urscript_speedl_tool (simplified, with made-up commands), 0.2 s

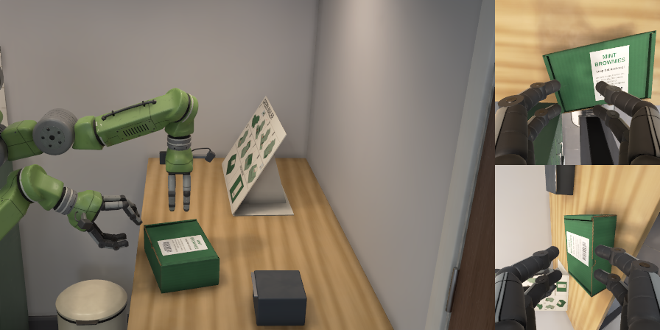R -253 704 1328, 81 53 26, -50 85 -17, 45, tips 18 -31 146, 18 31 146, -18 30 146, -18 -30 146. L -148 695 1474, 0 100 0, 11 0 -99, 45, tips 18 31 147, 18 -30 147, -18 -30 146, -18 30 147. Base. Camera 861, 2 37 93, 100 -4 0

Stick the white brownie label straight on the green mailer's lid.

halt
